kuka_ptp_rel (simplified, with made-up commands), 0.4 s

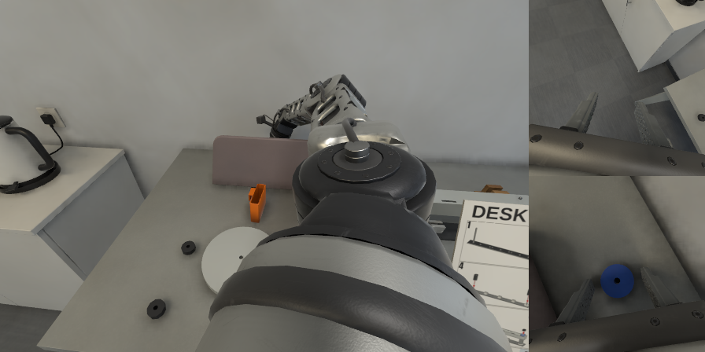R joints 77 82 -125 40 -23 48 -70, 331 -728 773, 42 1 -91, 1 -100 0, 70. L joints 150 68 -133 124 -84 61 33, 440 247 1066, 54 -20 -82, -34 -94 0, 55. Torso joints 364. Base. Head -68 38. Camera 72 -80 1250, 29 -73 -62, -93 -37 0

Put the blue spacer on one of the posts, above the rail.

R: PTP_REL {A1 -1.22, A2 -0.80, A3 -0.07, A4 -0.94, A5 1.70, A6 -0.02, A7 -0.77}
L: PTP_REL {A1 -0.04, A2 -0.06, A3 0.00, A4 -0.04, A5 0.01, A6 -0.04, A7 0.01}
